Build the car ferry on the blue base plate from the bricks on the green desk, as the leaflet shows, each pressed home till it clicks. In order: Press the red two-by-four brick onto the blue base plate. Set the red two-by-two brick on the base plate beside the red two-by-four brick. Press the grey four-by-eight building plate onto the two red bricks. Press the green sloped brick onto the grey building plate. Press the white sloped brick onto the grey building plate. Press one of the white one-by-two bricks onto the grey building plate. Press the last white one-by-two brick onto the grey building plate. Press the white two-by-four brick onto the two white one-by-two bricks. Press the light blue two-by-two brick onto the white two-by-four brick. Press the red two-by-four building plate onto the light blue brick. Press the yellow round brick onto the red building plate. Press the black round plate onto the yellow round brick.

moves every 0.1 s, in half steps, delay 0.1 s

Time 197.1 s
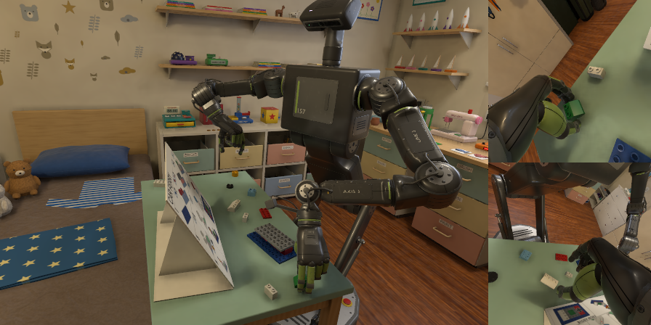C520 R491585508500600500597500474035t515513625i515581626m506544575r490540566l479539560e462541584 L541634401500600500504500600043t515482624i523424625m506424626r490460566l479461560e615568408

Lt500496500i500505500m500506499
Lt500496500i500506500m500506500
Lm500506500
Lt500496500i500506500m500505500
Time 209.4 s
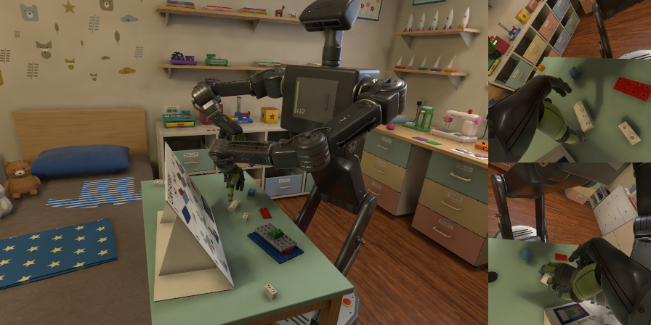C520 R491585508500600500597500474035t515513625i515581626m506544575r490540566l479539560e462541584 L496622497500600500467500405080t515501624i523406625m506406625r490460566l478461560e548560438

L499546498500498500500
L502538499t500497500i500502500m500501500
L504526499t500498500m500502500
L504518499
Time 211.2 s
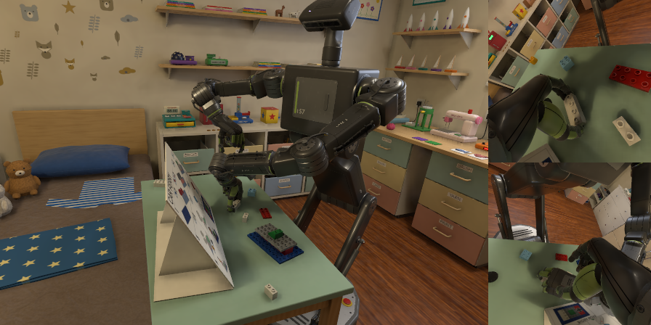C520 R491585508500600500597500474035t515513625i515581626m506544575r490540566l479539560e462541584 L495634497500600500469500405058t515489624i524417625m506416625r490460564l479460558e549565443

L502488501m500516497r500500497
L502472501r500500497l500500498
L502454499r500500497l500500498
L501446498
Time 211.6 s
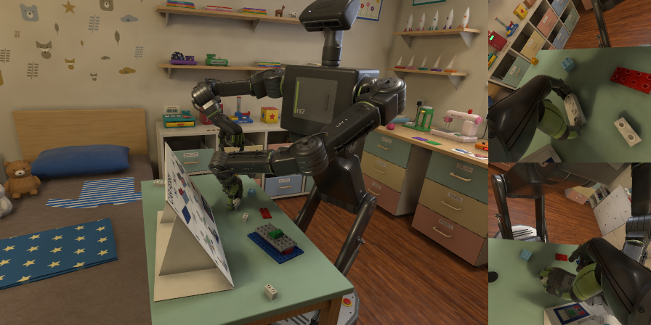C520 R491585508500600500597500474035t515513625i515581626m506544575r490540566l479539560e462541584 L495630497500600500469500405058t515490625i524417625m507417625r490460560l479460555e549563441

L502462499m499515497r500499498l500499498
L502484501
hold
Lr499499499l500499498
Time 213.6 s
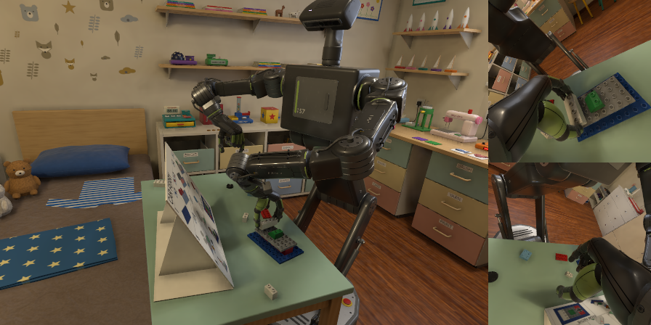C520 R491585508500600500597500474035t515513625i515581626m506544575r490540566l479539560e462540584 L523622451499600499418499442058t515490625i524417625m506417625r490458556l478459551e567555415

hold
L500502500
L498504499498502499500
L498506501
L501506504
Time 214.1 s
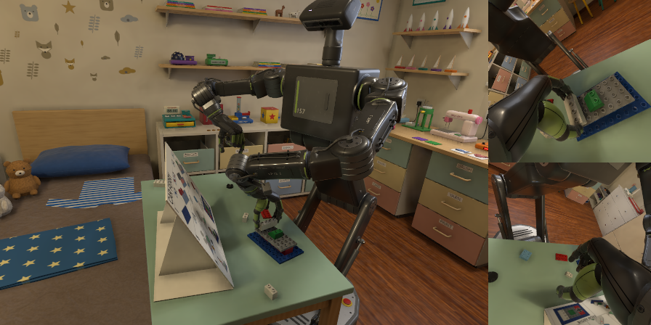C520 R491585508500600500597500474035t515513625i515581626m506544575r490540566l479539560e462540584 L522623450500600498418499442058t515490625i524417625m506417625r490458556l478459551e566555416

L504506505
L504504505
L504506505
L504506505
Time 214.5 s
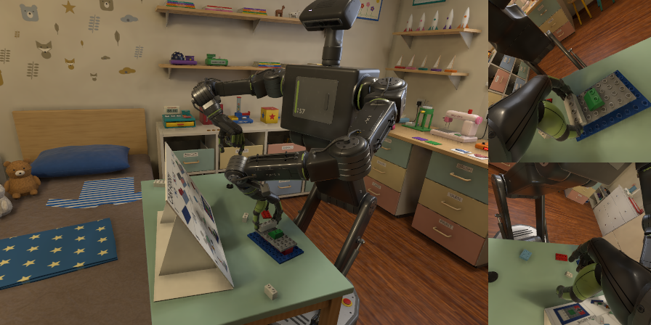C520 R491585508500600500597500474035t515513625i515581626m506544575r490540566l479539560e462540584 L522624451500600498418499443058t515490625i524417625m506417625r490458556l478459551e566556417

L502504501
hold
hold
L502510501t503463491i498520497m500517496r500499500
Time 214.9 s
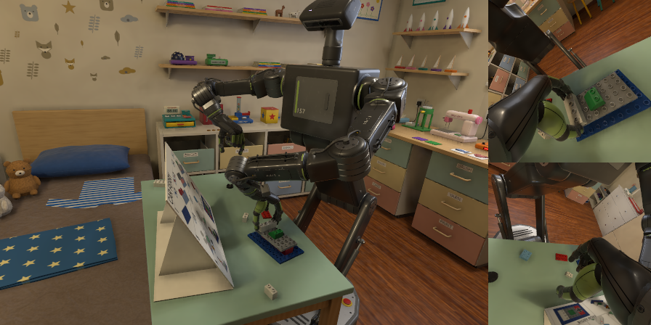C520 R491585508500600500597500474035t515513625i515581626m506544575r490540566l479539560e462540584 L522625452500600498418499443058t515490625i524417625m506417625r490458556l478459551e566557417

L502516501t503462491m500518496
L504522499t503461490i498521497
L504526499
L504520501497500505500i498520497
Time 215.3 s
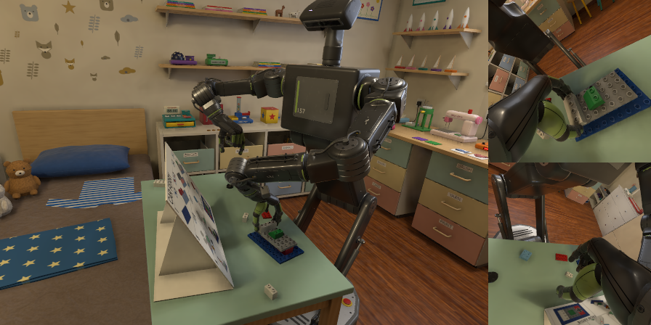C520 R491585508500600500597500474035t515513625i515581626m506544575r490540566l479539560e462540584 L522626452500600498418499443057t515489624i524417625m507417625r490457556l478459551e566557417

hold
L502520499501498498500
L499518498507498489500
L502510499505500494500
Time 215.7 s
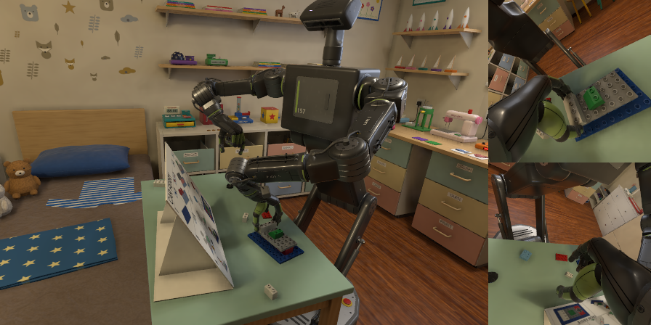C520 R491585508500600500597500474035t515513625i515581626m506544575r490540566l479539560e462540584 L522626452500600498418499443057t515489624i524417625m507417625r490457556l478459551e566557417

L504502501499500502500
L504500501497500505500
hold
hold
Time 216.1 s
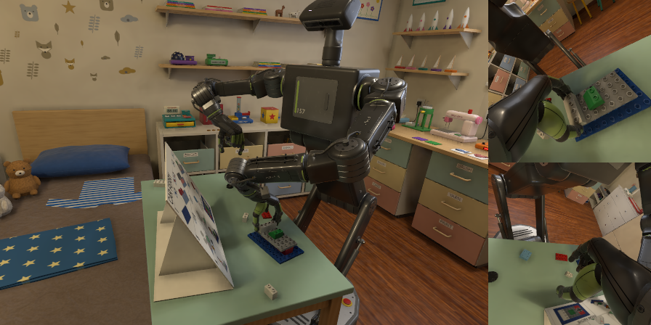C520 R491585508500600500597500474035t515513625i515581626m506544575r490540566l479539560e462540584 L522626452500600498418499443057t515489624i523417625m507417625r490457556l478459551e566558417

hold
Lt502470495i499515499m499514498
Lt500490500i500505500m500505500
Lt500501500i500499500m500499500
Lt500503500i500497500m500497500
Lt500504500i500495500m500495500
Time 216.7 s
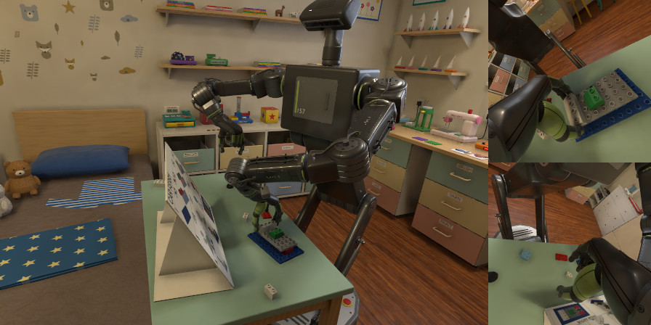C520 R491585508500600500597500474035t515513625i515581626m506544575r490540566l479539560e462540584 L522626452500600498418499443061t515492624i524416625m507416625r490457556l478459551e566558417

Lt500510499i500490500m500490500r500501502l500500503
Lt500506500i500495500m500494500r500502506l500501503
Lt500502500i500499500m500499500r500501504l501502506
Lt500501500i500499500m500499500l500501503
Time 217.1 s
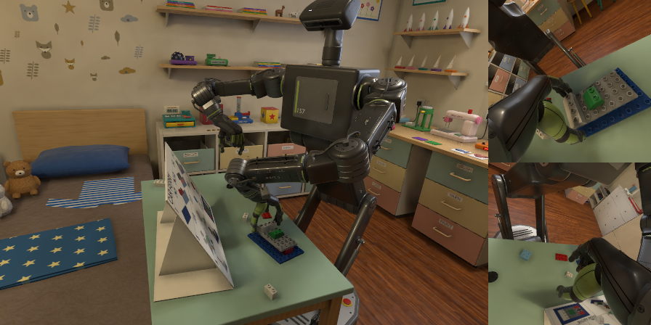C520 R491585508500600500597500474035t515513625i515581626m506544575r490540566l479539560e462540584 L522626452500600498418499443077t515500624i524408625m507407625r490459560l478459554e566558417

L502490499r500500502
L502480499t500501500l500500502
L502466499r500500502e497480490
L501458502500494500500t500492500i500506500m500506500r500501504l501501503e498476488
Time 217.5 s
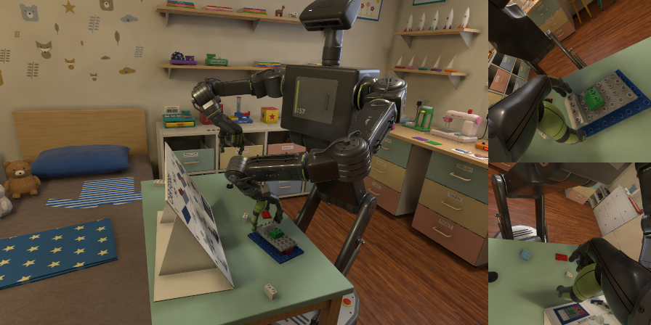C520 R491585508500600500597500474035t515513625i515581626m506544575r490540566l479539560e462540584 L522624452500600498418499443079t515500624i524407625m507407625r490459563l478460557e566557417

L495460510500472500500t500487500i500512500m500512500
L489464520500448500500t500487500i500512500m500512500
L486474523500434500500t500488500i500512500m500512500
L485484526500430500500t500490500i500512500m500512500
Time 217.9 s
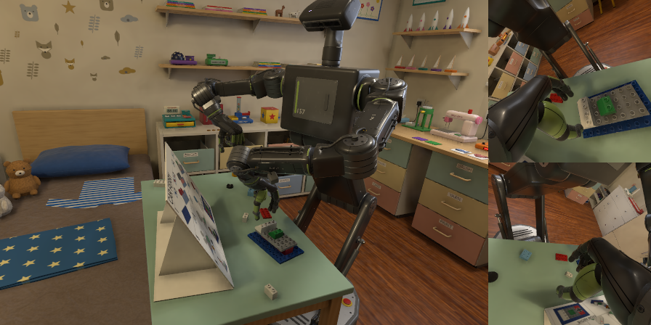C520 R491585508500600500597500474035t515513625i515581626m506544575r490540566l479539560e462541584 L520616455500600498436498423053t515487624i524419625m507419625r490460566l479461560e568554414

L485488527502430501500t500491500i500505500m500505500e532502482
L485492527501430502500t500498500i500504500m500505500e534500481
L485494526501430502500t500498500i500502500
L485498527501430502500t500497499i500503499m500503499
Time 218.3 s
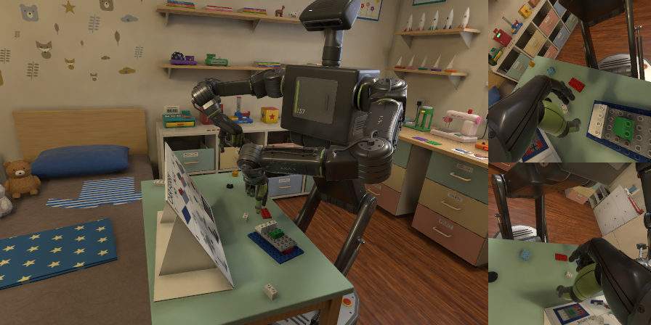C520 R491585508500600500597500474035t515513625i515581626m506544575r490540566l479539560e462540584 L517614461501600498484499401036t515479624i524428625m507428625r490460566l479461560e575554410

L485498526501430502500t501484496i499509498m499508497r500500498l500499498
L485500527500430500500t500496500i500502500m500502500r500500499l500499500
L487502525500430500500t501490498i499505499m500505499r500500498l500500498
L487502525501430502500t499508502i500495501m500496502r500500501l500500501
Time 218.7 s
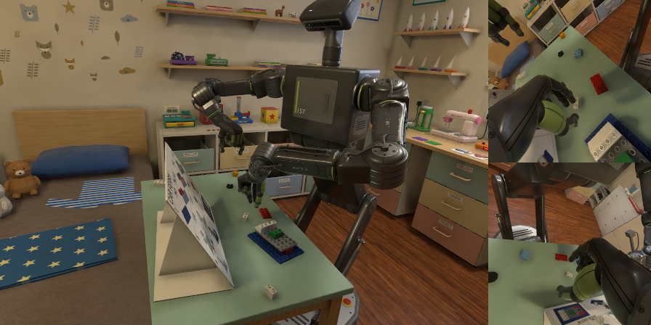C520 R491585508500600500597500474035t515513625i515581626m506544575r490540566l479539560e462541584 L512614467502600499542499409020t516469623i523434624m506434624r490460565l478461559e583557407

L487502525499430502500
L487502527498430501500
L487502525501430502500
L486506523501430502500
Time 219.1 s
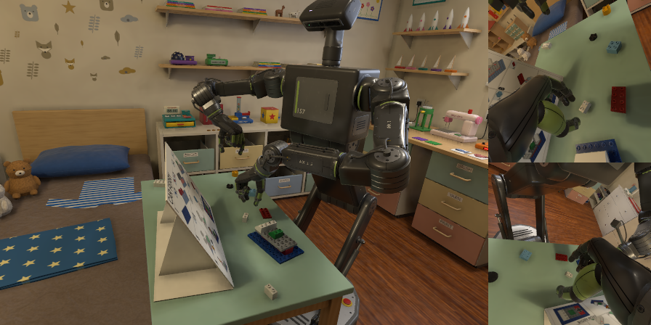C520 R491585508500600500597500474035t515513625i515581626m506544575r490540566l479539560e462541584 L509615472501600499578499437031t515476624i523430625m506430625r490460566l478461559e585559407

L489520518499436502500
L490528516499444502500
L495520510500466500500
hold
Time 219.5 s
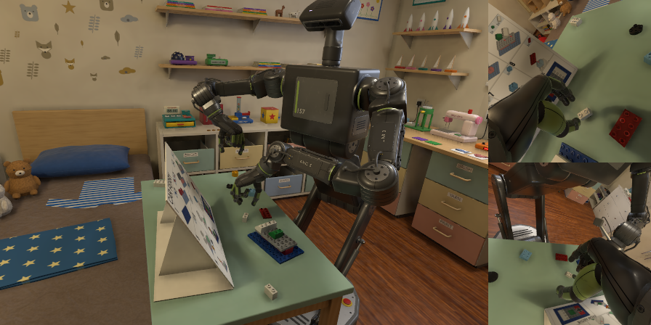C520 R491585508500600500597500474035t515513625i515581626m506544575r490540566l479539560e462541584 L507619476500600501597500476032t515477624i523430625m506430626r490460566l478461559e585571415

L501500498498498501500
hold
hold
L504526499
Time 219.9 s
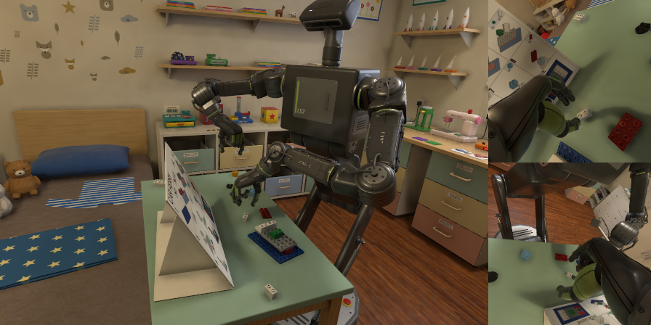C520 R491585508500600500597500474035t515513625i515581626m506544575r490540566l479539560e462541584 L506619476500600500598500478032t515477624i523430625m506430626r490460566l478461559e585573416

L506552498
L506552498e509516510
L504538501t500499500m500501500
L502528501t501494499i500502500m500503499
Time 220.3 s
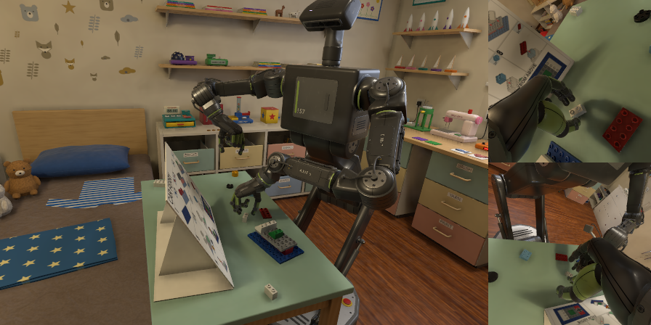C520 R491585508500600500597500474035t515513625i515581626m506544575r490540566l479539560e462541584 L507629476500600500598500478032t515477624i523429625m506430626r490460566l478461559e587576418

L502520501t500498500m500501500
L502508499t501493499i500503500m500504499r500500499l501500499
Lt500502500i501500500m501500500r500500501l501500500
Li501500500m500499500r500500501
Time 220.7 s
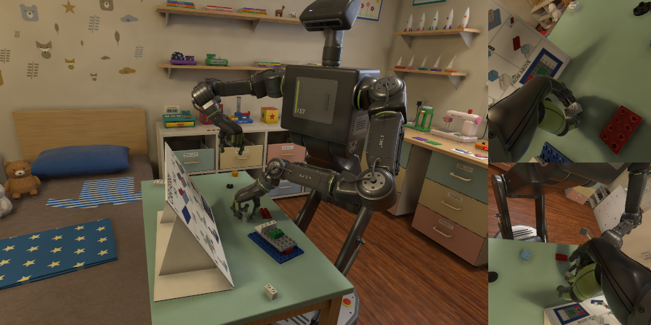C520 R491585508500600500597500474035t515513625i515581626m506544575r490540566l479539560e462541584 L507632476500600500598500478024t515471624i524432625m506434625r490460566l479461559e587578419

Lt500498501i500505500m500504501
Lt500497500i500505500m500504500
Lt500496500i500505500m500505500
Lt500496500i500505500m500505500
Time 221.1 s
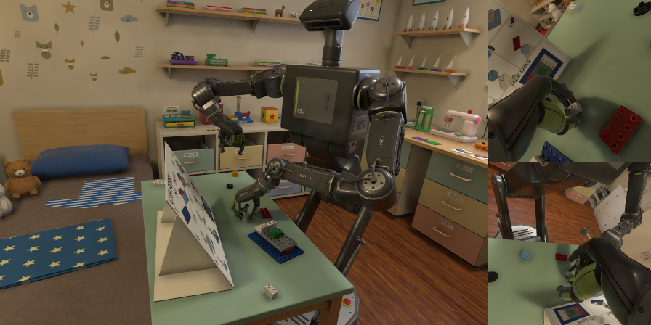C520 R491585508500600500597500474035t515513625i515581626m506544575r490540566l479539560e462541584 L507632476500600500598500478020t515471624i524436625m506436625r490460567l479461559e587578419

Li500505500m500505500
Lt500497500i500505500m500505500
Lt499500500i500502500m500501500
Lt500492498i499503499m500503498r500500499l500500499
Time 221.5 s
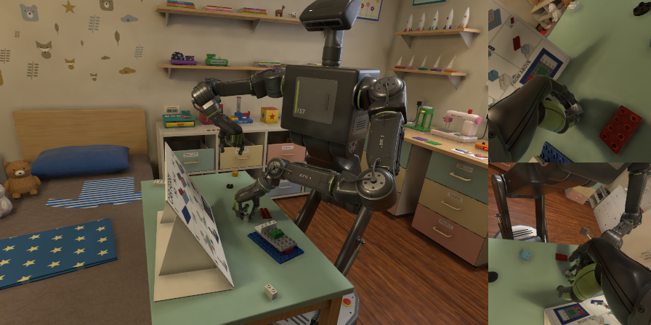C520 R491585508500600500597500474035t515513625i515581626m506544575r490540566l479539560e462541584 L507632476500600500598500478013t515469625i524441626m506441626r490460567l479461559e587578419

Lt501483494i498506497m499507496r500500497l500500497
Lt503478492i498509496m499510495
L502492499r500500497l500500497
L502482499t502481493i498511496r500500497
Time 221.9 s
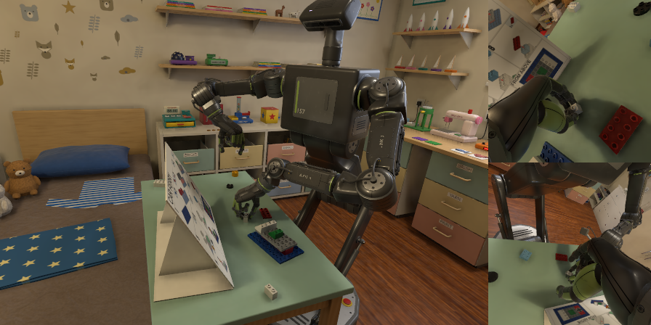C520 R491585508500600500597500474035t515513625i515581626m506544575r490540566l479539560e462541584 L507632476500600500598500478010t515466624i523441625m506441625r490460564l479460557e587578419

L502464499r500500497l501499498
L502446499r500500497l501499498
L502452499
L502476499r500499497l500500498
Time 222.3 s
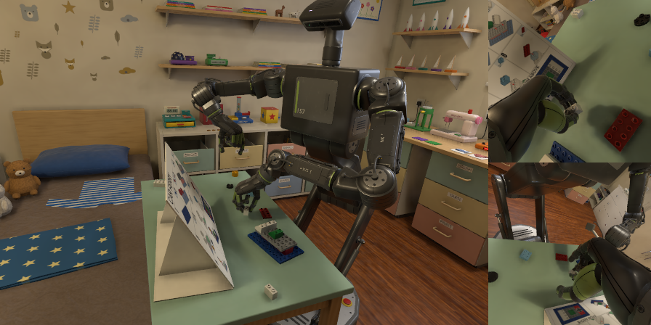C520 R491585508500600500597500474035t515513625i515581626m506544575r490540566l479539560e462541584 L507623476500600500598500478010t515466624i523441625m506441625r490460560l479459554e586574417

hold
Ll500500498
Lr499499498l500499499
L509484487500494500500
L521456464500482500500
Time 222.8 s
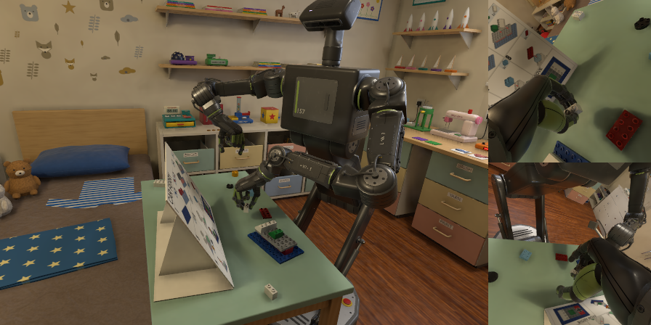C520 R491585508500600500597500474035t515513625i515581626m506544575r490540566l479539560e462541584 L507623476500600500598500478010t515466624i523441625m506441625r490459557l479459552e586574417

L535444437501468502500r500498499l500499499e543476468
L550450416501456502500e561476467
L559466405498448501500e575484473
L561484400498446501500e580486480
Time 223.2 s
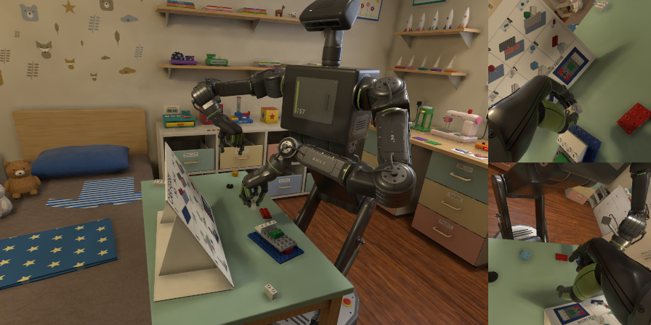C520 R491585508500600500597500474035t515513625i515581626m506544575r490540566l479539560e462541584 L513613463499600500600501500010t515466624i523441625m506441625r490457556l478458551e595570411

L559502398498446501500
L555514398498448501500
L550524410498456501500
L540532425498466501500
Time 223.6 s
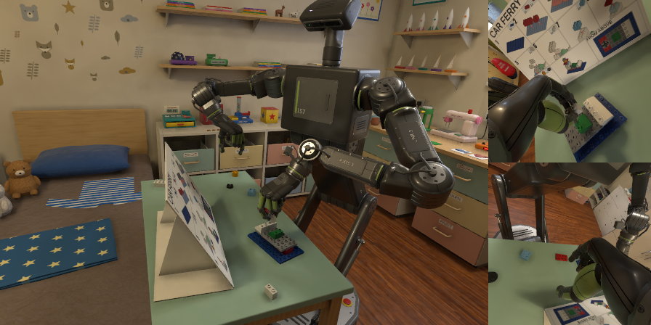C520 R491585508500600500597500474035t515513625i515581626m506544575r490540566l479539560e462541584 L527613439498600499590502543010t515466624i523441625m506441625r490457556l478458551e617567407

L525534453498478501500
L513532479
L505522496
L501510502
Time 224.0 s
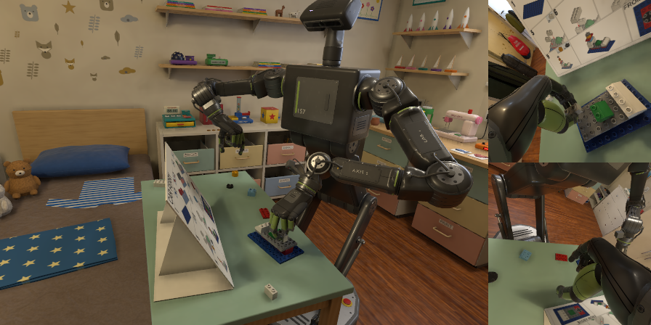C520 R491585508500600500597500474035t515513625i515581626m506544575r490540566l479539560e462541584 L531620430498600498583503555010t515466624i523441625m506441625r490457556l478458551e622568408

hold
hold
L502498501
L501498502502500499500t501481493
L499502504504500501500
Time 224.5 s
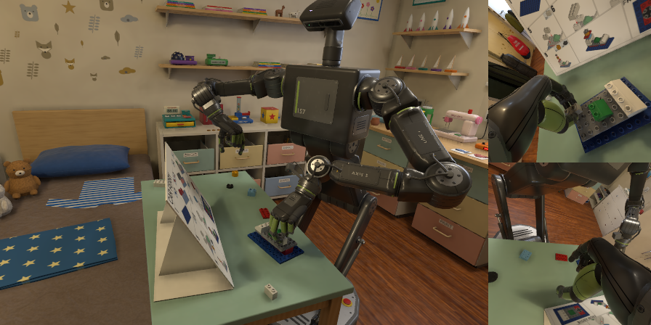C520 R491585508500600500597500474035t515513625i515581626m506544575r490540566l479539560e462541584 L531621430498600498584503555010t515466624i523441625m506441625r490457556l478458551e622568409

L499504502
L502504499
L501504498
L501506496
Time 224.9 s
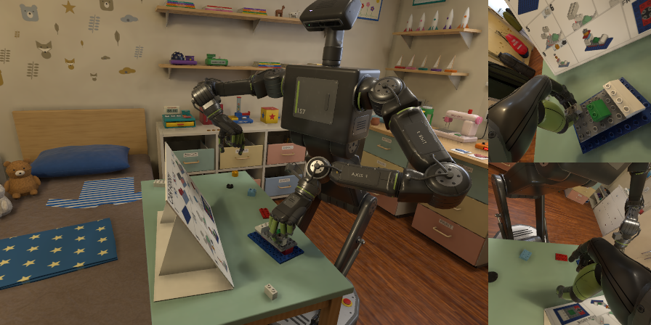C520 R491585508500600500597500474035t515513625i515581626m506544575r490540566l479539560e462541584 L531622430498600500584502555010t515466624i523441625m506441625r490457556l478458551e622569409

L501506496
L501506496
L501508498e499496498
L502514499
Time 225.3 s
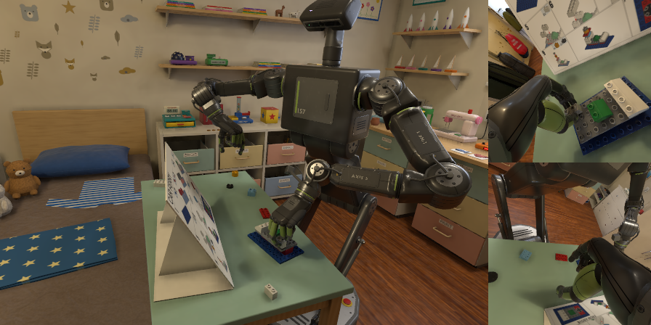C520 R491585508500600500597500474035t515513625i515581626m506544575r490540566l479539560e462540584 L530624429497600500584502555010t515467624i523441625m506442625r490457556l478458551e622568409

L502518499
L504516501i499508497m500508497
L504506501
L504500501
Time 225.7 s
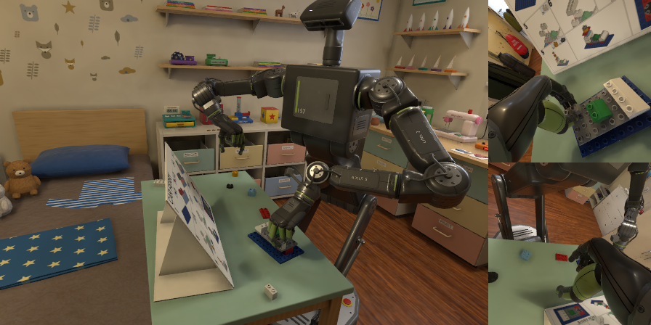C520 R491585508500600500597500474035t515513625i515581626m506544575r490540566l479539560e462540584 L530625429497600500584503555010t514467624i523442625m506442625r490457556l478458551e622569409

L504498501
hold
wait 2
Lt501490497i500505499m500505498
Lt501500500i500501500m500501500
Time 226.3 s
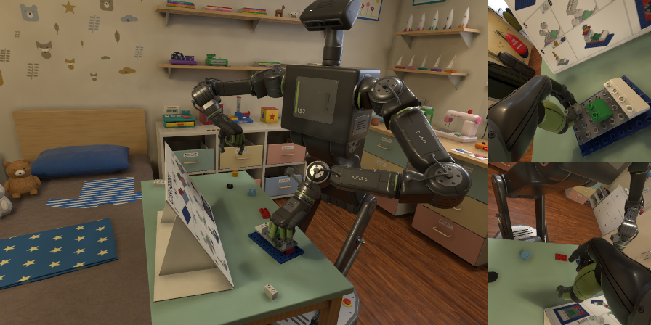C520 R491585508500600500597500474035t515513625i515581626m506544575r490540566l479539560e462540584 L530625429498600500584502555011t515467624i524441625m507441625r490457556l478458551e622569409

Lt500502500i500498500m500498500
Lt500504500i499496500m500496500
Lt500505500i500494500m500492500r500501502l500501501
Li500495500r500504504l501503503
Lt500502500r500501505l500501504
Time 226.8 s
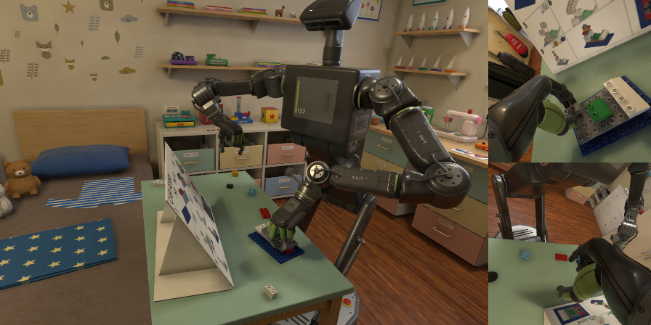C520 R491585508500600500597500474035t515513625i515581626m506544575r490540566l479539560e462540584 L531625429498600500584502555022t515472624i523436625m507435625r490458557l478458551e622569409

Li500498500m500499500r500501503l500501503
L500492500t500502500i500497500m500498500r500499504l500501505
L500484500r500499504
L500474500r500499503l501500504
